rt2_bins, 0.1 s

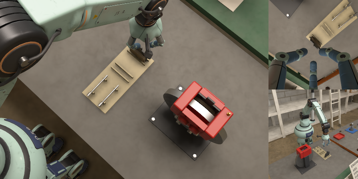R 555 -118 978, 0 -1 -100, -24 97 -1, 32, tips 0 -24 147, 20 12 146, -21 12 147. Base. Camera 251 -327 1837, 18 15 -97, 64 -77 0

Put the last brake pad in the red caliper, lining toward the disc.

0 130 134 112 128 128 141 198 128 128 128 128 128 128 128 128 128 128 128 128
